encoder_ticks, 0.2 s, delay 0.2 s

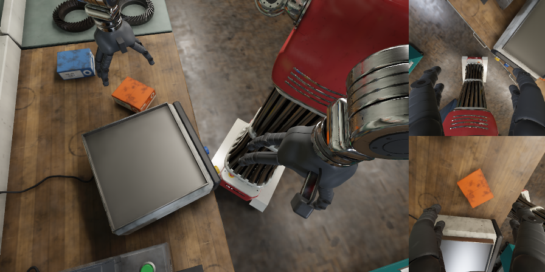R joints 21 100 -15 110 -79 91 41, 360 -527 202, 0 0 -100, -91 41 0, 126, tips 18 -74 147, 18 74 147, -18 74 147, -18 -74 147. L joints 120 9 -93 79 -63 97 -19, 470 -32 348, 0 0 -100, 0 -100 0, 126, tips 18 74 147, 18 -74 147, -18 -74 147, -18 74 147. Torso joints 498. Camera 641 -128 729, -38 -15 -91, -52 85 7
2286,3191,1876,3295,1146,3080,2510,126,18,-74,147,18,74,147,-18,74,147,-18,-74,147,3414,2146,992,2947,1336,3148,1836,126,18,74,147,18,-74,147,-18,-74,147,-18,74,147,498

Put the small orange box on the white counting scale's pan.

2307,3206,1742,3288,1124,2974,2281,126,18,-74,147,18,74,147,-18,74,147,-18,-74,147,3414,2146,992,2947,1336,3148,1837,126,18,74,147,18,-74,147,-18,-74,147,-18,74,147,498
